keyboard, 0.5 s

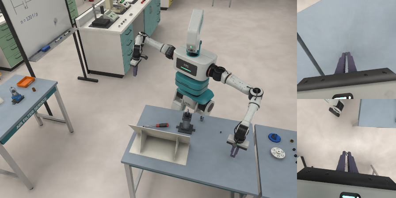R -148 1088 1592, -13 99 5, -38 0 -93, 9. L 555 1304 892, 0 100 0, -86 0 51, 9. Base. Camera 1348, -2 65 76, 100 3 0

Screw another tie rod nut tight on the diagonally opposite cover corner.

R> x9 L> x9 B 0 0 4.2
